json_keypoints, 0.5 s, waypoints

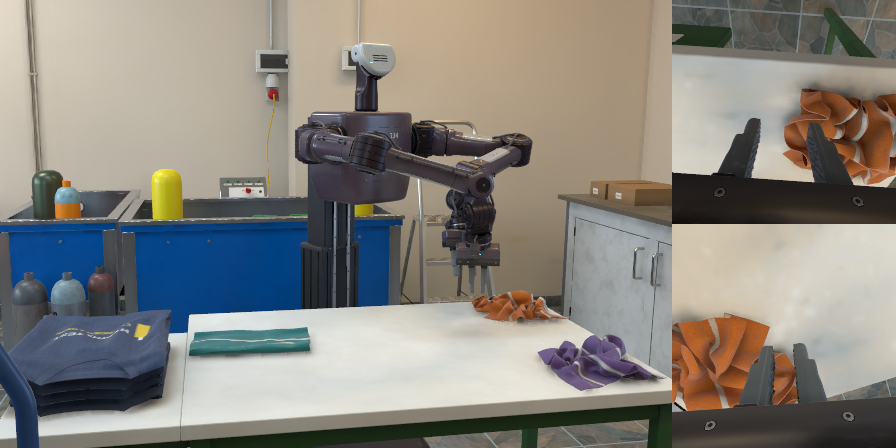R 504 -10 886, -10 16 -98, -79 -61 -2, 16. L 385 83 896, 25 -15 -96, 53 85 0, 41. Base. Camera 1641 -1493 1349, -75 65 -16, 65 76 0
{"right": {"points": [515.6, -29.5, 1004.1, 518.3, 0.8, 886.6, 489.5, -21.3, 885.9]}, "left": {"points": [355.9, 101.9, 1010.5, 401.5, 109.0, 895.7, 369.3, 57.8, 895.7]}, "base": [0.0, 0.0, 0.000]}

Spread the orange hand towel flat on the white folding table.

{"right": {"points": [512.1, -0.4, 968.7, 525.1, 25.5, 851.3, 497.1, 16.9, 850.0]}, "left": {"points": [379.9, 116.1, 986.6, 426.4, 127.4, 871.4, 390.1, 69.7, 871.2]}, "base": [0.0, -0.1, 0.000]}
